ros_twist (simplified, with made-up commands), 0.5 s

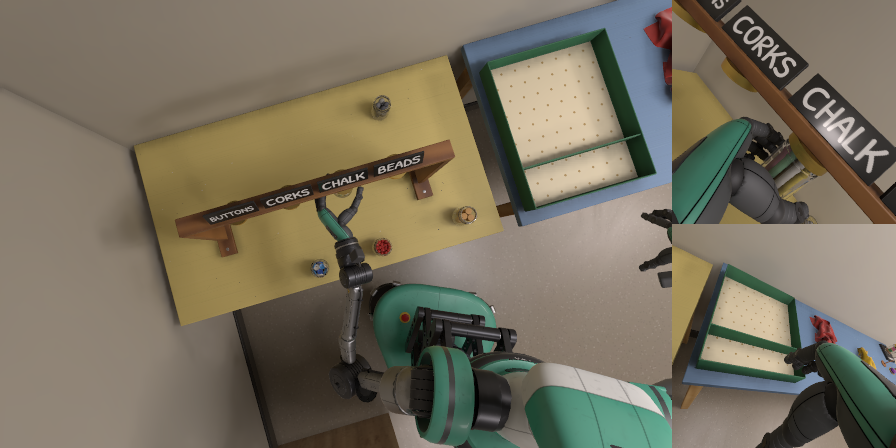R 445 -220 353, 0 0 -100, 100 0 0, 96, tips 15 -12 123, 21 106 124, 4 106 125, -13 107 122, -28 104 102. L 487 476 282, 96 -21 -18, -22 -98 -1, 68, tips 15 -5 125, 21 -88 126, 4 -88 126, -12 -88 121, -28 -90 108. Base. Camera 327 463 1247, 7 2 -100, 14 -99 -1

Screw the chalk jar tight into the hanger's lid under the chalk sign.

right_twist: {linear: {x: 0.000, y: 0.000, z: 0.000}, angular: {x: 0.00, y: 0.00, z: 0.00}}
right_gripper: {position: 0.096}
right_thumb: {thumb_x: 0.000, thumb_y: 0.000, thumb_z: 0.000}
right_index: {index_x: 0.000, index_y: 0.000, index_z: 0.000}
right_middle: {middle_x: 0.000, middle_y: 0.000, middle_z: 0.000}
right_ring: {ring_x: 0.000, ring_y: 0.000, ring_z: 0.000}
right_little: {little_x: 0.000, little_y: 0.000, little_z: 0.000}
left_twist: {linear: {x: -0.001, y: 0.001, z: 0.003}, angular: {x: 0.00, y: -0.01, z: -0.20}}
left_gripper: {position: 0.052}
left_thumb: {thumb_x: -0.002, thumb_y: -0.015, thumb_z: 0.000}
left_index: {index_x: 0.000, index_y: 0.017, index_z: -0.001}
left_middle: {middle_x: 0.000, middle_y: 0.011, middle_z: 0.000}
left_ring: {ring_x: 0.000, ring_y: 0.009, ring_z: 0.000}
left_little: {little_x: 0.000, little_y: 0.015, little_z: 0.001}
cmd_vel: {linear: {x: 0.000, y: 0.000}, angular: {z: 0.000}}
